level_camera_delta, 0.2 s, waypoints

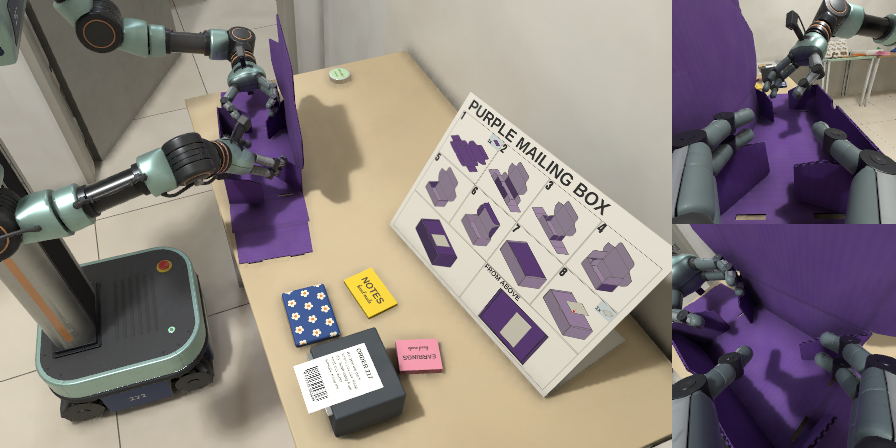R -158 742 827, 39 59 71, 82 13 -56, 67, tips 0 -41 145, 12 45 146, -12 40 146. L -189 740 966, 22 10 -97, -97 11 -21, 60, tips 0 38 145, 12 -39 146, -12 -40 146. Base. Camera 1623, -1 76 65, 100 1 0

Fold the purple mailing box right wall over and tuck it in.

R500472470500500500492t500504500i500495500m500496500 L493516499500500502501t500501500i500500500m500501500 B500500500
